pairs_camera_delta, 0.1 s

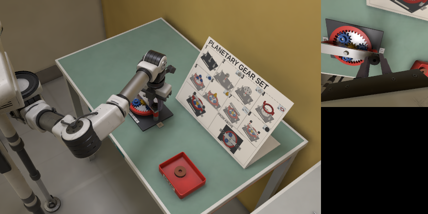R -18 -6 1299, 0 65 76, 86 39 -33, 28. Base. Camera 1932, 0 -65 -76

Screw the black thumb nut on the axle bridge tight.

position x=-1 y=+1 z=-1 rotation rx=-0.1 ry=+18.6 rz=+22.3 grip=-28 | base forward=+0 left=+0 turn_left=+0.0
